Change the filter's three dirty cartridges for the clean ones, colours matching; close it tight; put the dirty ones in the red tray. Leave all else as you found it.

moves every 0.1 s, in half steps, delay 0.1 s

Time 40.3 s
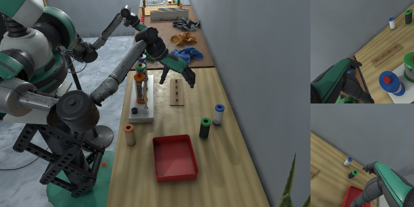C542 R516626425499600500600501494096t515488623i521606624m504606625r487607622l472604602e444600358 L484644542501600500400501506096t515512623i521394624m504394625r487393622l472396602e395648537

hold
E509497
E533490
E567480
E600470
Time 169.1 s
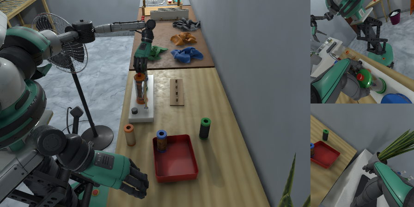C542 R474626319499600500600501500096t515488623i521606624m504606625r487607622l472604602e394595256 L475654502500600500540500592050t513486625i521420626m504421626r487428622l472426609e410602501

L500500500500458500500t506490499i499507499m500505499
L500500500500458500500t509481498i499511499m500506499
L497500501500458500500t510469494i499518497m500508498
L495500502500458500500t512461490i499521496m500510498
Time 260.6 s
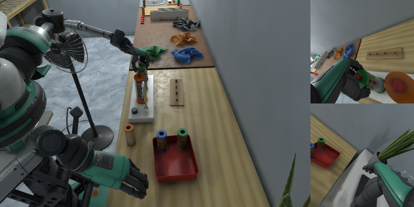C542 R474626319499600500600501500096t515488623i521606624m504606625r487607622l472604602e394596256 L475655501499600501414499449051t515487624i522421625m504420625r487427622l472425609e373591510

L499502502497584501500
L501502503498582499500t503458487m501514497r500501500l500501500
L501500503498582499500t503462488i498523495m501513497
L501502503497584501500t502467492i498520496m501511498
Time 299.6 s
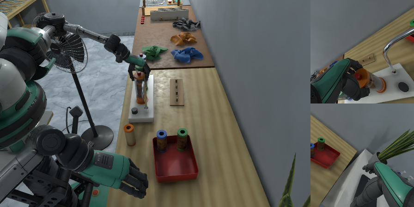C542 R473626319499600500600501500096t515488623i521606624m504606625r487607622l472604602e394596256 L475654477500600500404500470049t514485624i522420626m504421625r487428621l472426609e377595510

L504502497502388501500t505474494i499518497m500509498e613480483
L503502499503388499500t504480496i500515498m500507498
L500500500503418499500t502484498i500513499m500506499
L501500498503462499500
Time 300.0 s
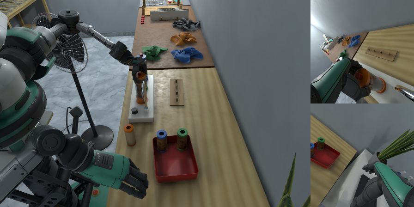C542 R474626319499600500600501500096t515488623i521606624m504606625r487607622l472604602e394596256 L475654477500600499454499411050t517486624i521420626m504422625r487428621l472426609e397592507

L500500500502490501500t501479497i499515498m501506499
Lt501473495i499518497m501507499
Lt502467492i499520496m501508498
L502496501
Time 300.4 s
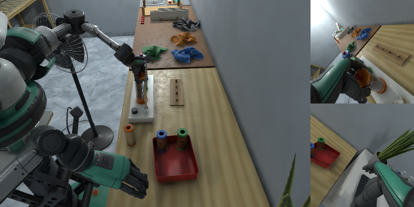C542 R473626319499600500600501500096t515488623i521606624m504606625r487607622l472604602e394596256 L475654476500600500470500405050t516486624i521420626m504422625r487428621l472426609e402592505

L502490501t502469493m500509498
L500488500t502470493
Lt502472494i500519497
Lt502473494i500518497m501508498
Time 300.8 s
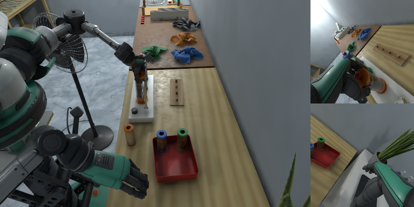C542 R474626319499600500600501500096t515488623i521606624m504606625r487607622l472604602e394596256 L475653476500600500470500405050t516486624i521420626m504422625r487428621l472426609e402592505

Lt501475495i500517497
Lt501476495m501507498
L500478500500504500500i499516497
L500448500500512500500
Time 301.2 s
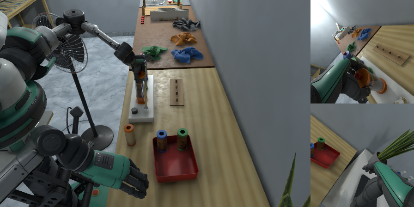C542 R474626319499600500600501500096t515488623i521606624m504606625r487607622l472604602e394596256 L475653476500600500470500405050t516486624i521420626m504422625r487428621l472426609e402591505

L500424500500522500500t502475495i499517497
L500412500500532500500t502472494i499519497m500509498
L500408500500538500500t502471494
L500408500500538500500
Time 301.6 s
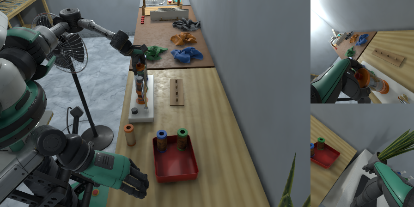C542 R474626319499600500600501500096t515488623i521606624m504606625r487607622l472604602e394596256 L475639476500600500456500410050t516486624i521420626m504422625r487428621l472426609e397590507

L500408500500538500500
L503408499500536500500
L528426493499524502500
L564452482499510502500e556466481
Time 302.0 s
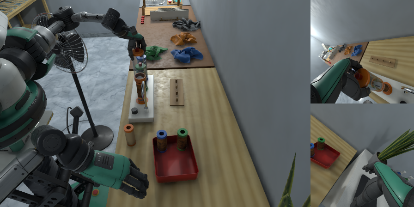C542 R474626319499600500600501500096t515488623i521606624m504606625r487607622l472604602e394596256 L475619476500600500433500426050t516486624i521420626m504422625r487428621l472426609e392588508

L586492469t501472494e576468472
L589530459501500498500e576480468
L579564452e572494466
L568574451e566500465
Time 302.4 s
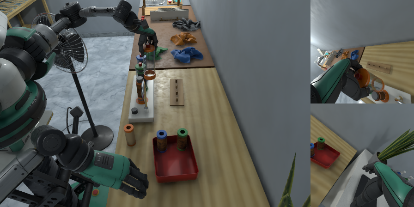C542 R474626319499600500600501500096t515488623i521606624m504606625r487607622l472604602e394596256 L491616471499600500429499429050t515486624i521420626m504422625r487428621l472426609e405583503

L558582453
L555588456
L550592456
L546598456
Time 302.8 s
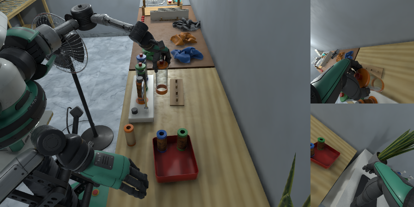C542 R473626319499600500600501500096t515488623i521606624m504606625r487607622l472604602e394596256 L504632461499600500429500429050t515486624i521420626m504422625r487428621l472426609e419584495

L536594462e542524465
L525588472
L513576486
L503566495
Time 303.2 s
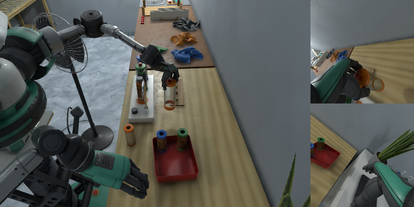C542 R474626319499600500600501500096t515488623i521606624m504606625r487607622l472604602e394596256 L513652453499600500430500429050t515486624i521420626m504422625r487428621l472426609e429589488

L500554500
L497548501t502475495i499517497m501508498
L498532499t501489499i500508499m500504499
Lt500501500i500499500m500499500
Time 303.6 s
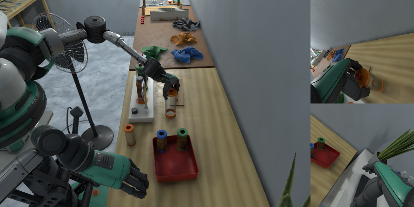C542 R474626319499600500600501500096t515488623i521606624m504606625r487607622l472604602e394596256 L513664452500600500430500429050t515486624i521420626m504422625r487428621l472426609e430595486

L500504500t500501500r500499500l500499500
L500504500t500501500i500498500m500498500r500498500l500498500
Lt500501500i500498500m500498500r500497500l500496500
Lt500503500i500496500m500496500r500495500l500495500
